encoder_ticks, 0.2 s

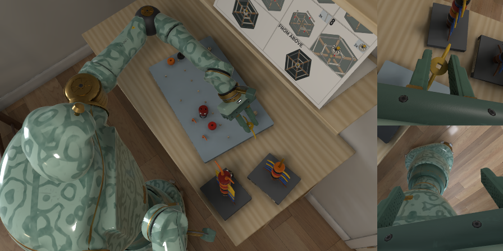R joints 116 46 -80 139 -102 116 -123, 282 -159 293, 0 0 -100, 0 -100 0, 110. L joints 91 58 -90 112 -109 50 -13, 527 161 184, 40 -55 -74, -81 -59 0, 25. Torso joints 341. Base. Camera 399 -243 1187, -6 40 -92, 99 -10 -11
3373,2571,1132,3634,891,3370,647,110,3079,2705,1019,3319,813,2622,1903,25,341,0,0,2048

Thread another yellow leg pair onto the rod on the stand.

3373,2572,1133,3635,891,3370,647,110,3137,2622,1035,3342,730,2702,2046,15,341,0,0,2048
